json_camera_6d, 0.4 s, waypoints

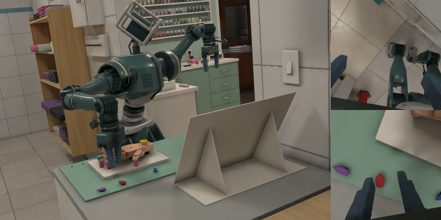R -175 184 1286, 12 96 24, 42 -27 87, 34. L 251 -231 1995, 11 97 22, -58 24 -78, 110. Base. Camera 529, -11 -97 -22
{"right": {"position": [-0.175, 0.184, 1.286], "rotation": [-0.898, -0.002, 0.439, 0.424, -0.266, 0.866], "gripper": 0.034}, "left": {"position": [0.251, -0.231, 1.995], "rotation": [0.806, 0.047, -0.589, -0.582, 0.243, -0.776], "gripper": 0.110}, "base": [0.000, 0.000, 0.000]}

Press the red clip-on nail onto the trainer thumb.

{"right": {"position": [-0.154, 0.207, 1.261], "rotation": [-0.770, -0.061, 0.635, 0.629, -0.240, 0.739], "gripper": 0.034}, "left": {"position": [0.251, -0.231, 1.996], "rotation": [0.807, 0.048, -0.589, -0.581, 0.243, -0.776], "gripper": 0.110}, "base": [0.000, 0.000, 0.000]}
